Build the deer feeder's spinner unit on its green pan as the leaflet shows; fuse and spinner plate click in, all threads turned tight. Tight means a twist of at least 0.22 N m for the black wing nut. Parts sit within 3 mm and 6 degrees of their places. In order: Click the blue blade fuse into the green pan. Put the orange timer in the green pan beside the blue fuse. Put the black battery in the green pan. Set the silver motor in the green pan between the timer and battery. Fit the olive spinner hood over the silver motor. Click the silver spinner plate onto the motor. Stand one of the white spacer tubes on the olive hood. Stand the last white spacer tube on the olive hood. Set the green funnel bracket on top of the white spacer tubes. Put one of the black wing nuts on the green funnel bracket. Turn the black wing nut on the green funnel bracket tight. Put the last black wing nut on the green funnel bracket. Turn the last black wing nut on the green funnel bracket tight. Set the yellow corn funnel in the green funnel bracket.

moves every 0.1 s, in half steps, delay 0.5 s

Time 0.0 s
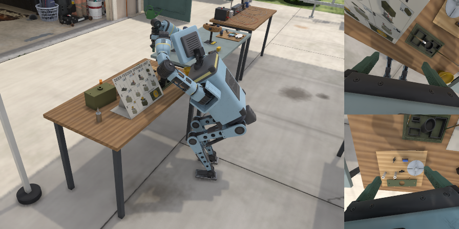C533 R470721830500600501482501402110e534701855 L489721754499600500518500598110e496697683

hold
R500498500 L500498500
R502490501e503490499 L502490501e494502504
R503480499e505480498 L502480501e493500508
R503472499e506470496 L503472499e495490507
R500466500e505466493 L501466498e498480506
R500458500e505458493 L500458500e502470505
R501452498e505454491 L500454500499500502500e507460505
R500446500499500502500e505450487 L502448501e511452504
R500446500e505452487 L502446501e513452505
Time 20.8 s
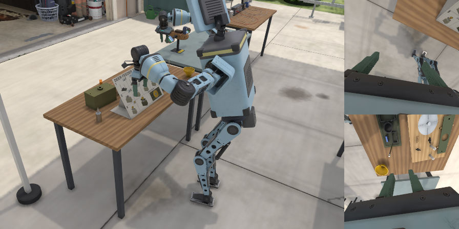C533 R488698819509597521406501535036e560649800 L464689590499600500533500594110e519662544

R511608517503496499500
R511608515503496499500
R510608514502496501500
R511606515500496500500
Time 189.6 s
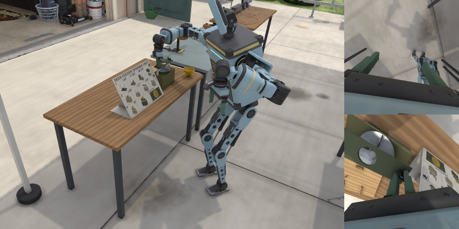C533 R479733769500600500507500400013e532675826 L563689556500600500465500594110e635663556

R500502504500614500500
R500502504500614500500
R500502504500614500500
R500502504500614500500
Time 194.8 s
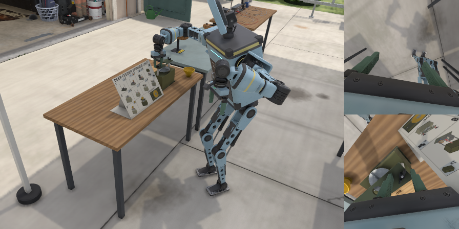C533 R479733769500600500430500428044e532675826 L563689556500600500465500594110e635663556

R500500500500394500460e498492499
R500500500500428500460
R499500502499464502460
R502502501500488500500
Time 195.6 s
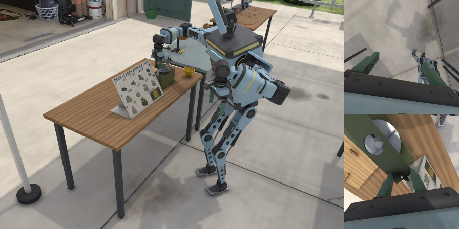C533 R479733769500600500561500421044e532674826 L563689556500600500465500594110e635663556

hold
R500500500502544501500
R500500500502588501500
R499500502500606500500
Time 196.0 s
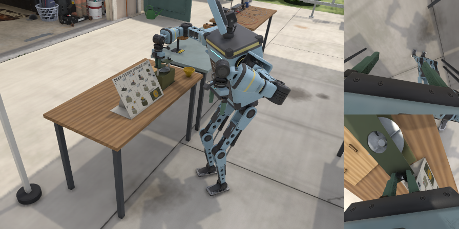C533 R479733769500600500566500424014e532674826 L563689556500600500465500594110e635663556

R499500502500606500500
R499500502500606500500
R499500502500606500500
R499500502500606500500
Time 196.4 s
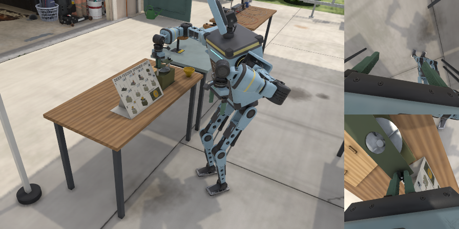C533 R479733769500600500548500412013e532674826 L563689556500600500465500594110e635663556

R499500504500608500500
R499500504500608500500
R500500504500608500500
R500500504500606500500
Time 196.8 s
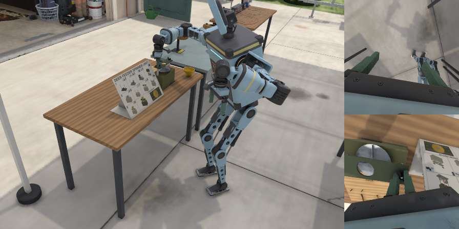C533 R479733769499600500472500404013e532675826 L563689556500600500465500594110e635663556

R500500504500606500500
R500500504500608500500e503492503
R502500505500608500500
R502500505500606500500
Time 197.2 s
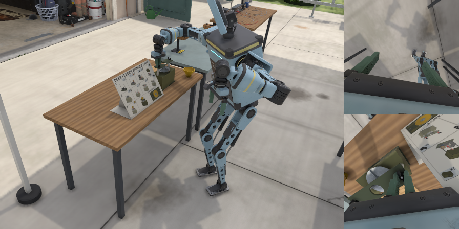C533 R479733769499600500417500444013e532675826 L563689556500600500465500594110e635663556

R502500505500608500500
R502500505500608500500
R503500503500600500500
R503500503500564500500
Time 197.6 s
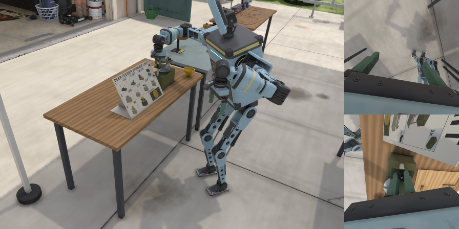C533 R479733769500600500402499519013e532675826 L563689556500600500465500594110e635663556

hold
hold
hold
R505500504500546500500
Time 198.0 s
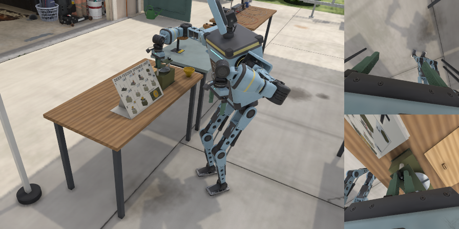C533 R479733769500600500444500583013e532675826 L563689556500600500465500594110e635663556

R505500504500590500500
R505500504500608500500
R504500501500602500500
R504500501500564500500
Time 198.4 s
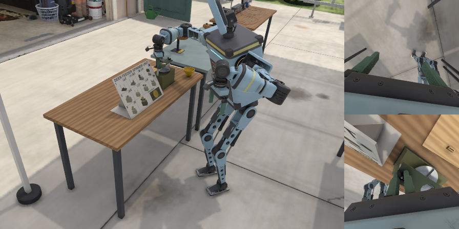C533 R479733769499600500469500595013e532675826 L563689556500600500465500594110e635663556

R504500501500524500500
hold
hold
R504500501500534500500
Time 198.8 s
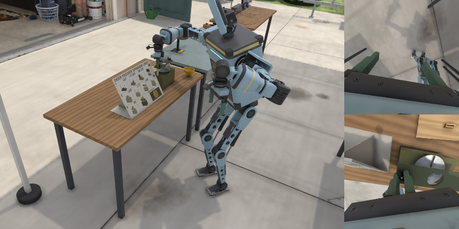C533 R479733769499600500529500596013e532675826 L563689556500600500465500594110e635663556

R504500501500568500500
R504500501498580499500
R504500501498576499500e500492500
R504500501499550497500
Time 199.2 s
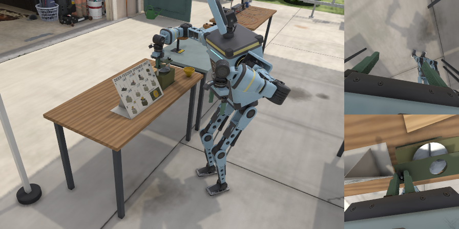C533 R479733769499600500546500589013e532675826 L563689556500600500465500594110e635663556

hold
hold
hold
R502500501500526500500
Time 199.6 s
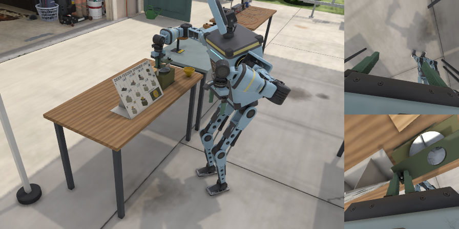C533 R479733769499600500580501560013e532675826 L563689556500600500465500594110e635663556

R502500501500550500500
R502500501498560499500
R502500501498558499500
R502500501500538500500
